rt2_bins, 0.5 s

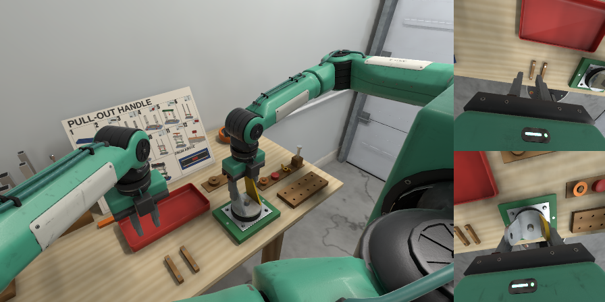R 477 46 97, -1 0 -100, -4 -100 0, 63. L 495 318 149, 0 0 -100, -4 -100 0, 28. Base. Camera 103 403 598, 64 -51 -58, -64 -77 -2

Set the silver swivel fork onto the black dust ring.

0 128 128 126 128 128 128 133 128 128 128 128 128 128 190 128 128 128
